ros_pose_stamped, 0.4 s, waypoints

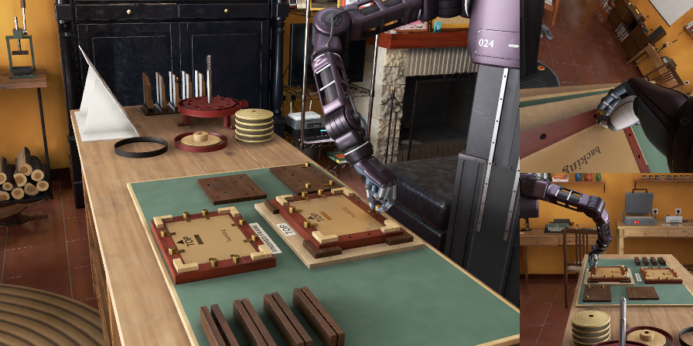R 414 -99 70, 1 -1 -100, -23 97 -1, 7, tips 13 27 105, 20 47 105, 5 45 105, -9 35 49, -18 35 45. Base. Camera 1423 482 568, -68 -64 -35, -69 72 2
pose: {position: {x: 0.4141, y: -0.0985, z: 0.0696}, orientation: {x: -0.115, y: 0.993, z: -0.005, w: 0.003}}
gripper: {position: 0.0065}
thumb: {thumb_x: 0.0127, thumb_y: 0.0269, thumb_z: 0.1047}
index: {index_x: 0.0202, index_y: 0.0466, index_z: 0.1050}
middle: {middle_x: 0.0051, middle_y: 0.0454, middle_z: 0.1051}
ring: {ring_x: -0.0087, ring_y: 0.0353, ring_z: 0.0490}
little: {little_x: -0.0182, little_y: 0.0346, little_z: 0.0445}
base: {forward: 0.0000, left: 0.0000, turn_left: 0.000}

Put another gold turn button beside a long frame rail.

pose: {position: {x: 0.4138, y: -0.0986, z: 0.0641}, orientation: {x: -0.115, y: 0.993, z: -0.005, w: 0.003}}
gripper: {position: 0.0000}
thumb: {thumb_x: 0.0131, thumb_y: 0.0357, thumb_z: 0.1026}
index: {index_x: 0.0192, index_y: 0.0436, index_z: 0.1040}
middle: {middle_x: 0.0054, middle_y: 0.0418, middle_z: 0.1032}
ring: {ring_x: -0.0089, ring_y: 0.0355, ring_z: 0.0488}
little: {little_x: -0.0178, little_y: 0.0346, little_z: 0.0444}
base: {forward: 0.0001, left: -0.0001, turn_left: 0.000}
